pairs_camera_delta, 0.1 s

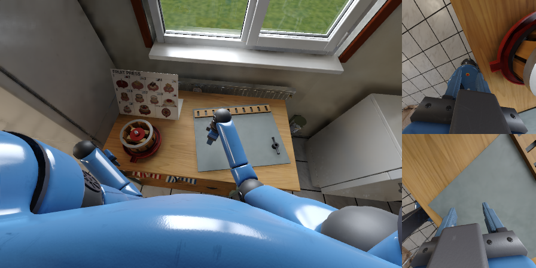R 61 20 871, -14 41 90, 43 -79 43, 62. L -451 170 801, 0 48 88, 67 -65 36, 36. Base. Camera 910, 0 -48 -88

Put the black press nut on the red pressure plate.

R: position x=+54 y=+4 z=+8 rotation rx=-0.5 ry=+4.9 rz=+6.5 | L: position x=+0 y=+0 z=+0 | base forward=+0 left=+0 turn_left=+0.0
